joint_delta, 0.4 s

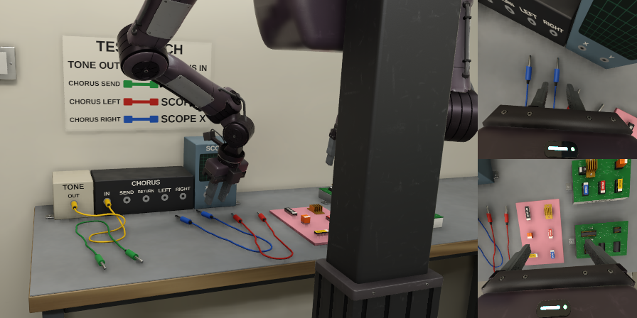R joints -23 -9 14 123 -19 -85 2, 371 -260 181, 24 0 -97, 0 -100 0, 110. L joints 49 17 -90 71 -48 -53 148, 493 67 62, 36 14 -92, 38 -92 0, 36. Torso joints 931. Base. Camera -706 473 440, 91 -36 -21, -36 -93 4

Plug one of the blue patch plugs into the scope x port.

R500500500500500500500500 L499493490465530526474500 B500500500
